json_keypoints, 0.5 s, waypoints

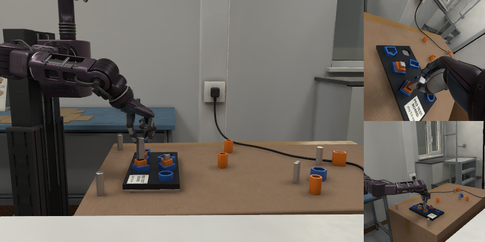R 451 -441 111, 3 1 -100, 78 63 3, 12, tips 13 26 104, 20 51 106, 6 51 106, -9 35 49, -18 34 44. Base. Camera 660 -1274 321, -11 98 -19, 99 12 1
{"arm": {"points": [447.9, -442.4, 231.0, 438.5, -451.4, 110.6, 463.6, -431.2, 111.5], "thumb": [13.1, 26.2, 104.5], "index": [20.3, 51.0, 105.5], "middle": [5.6, 51.0, 105.5], "ring": [-8.8, 34.6, 48.7], "little": [-18.2, 34.3, 43.9]}, "base": [0.0, 0.0, 0.000]}

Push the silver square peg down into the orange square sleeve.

{"arm": {"points": [445.9, -443.9, 210.8, 442.6, -448.6, 90.5, 458.1, -436.0, 91.2], "thumb": [13.8, 33.5, 102.5], "index": [19.8, 47.2, 104.2], "middle": [5.3, 46.9, 103.9], "ring": [-8.9, 34.8, 48.6], "little": [-17.9, 34.4, 43.8]}, "base": [-0.1, 0.0, 0.000]}
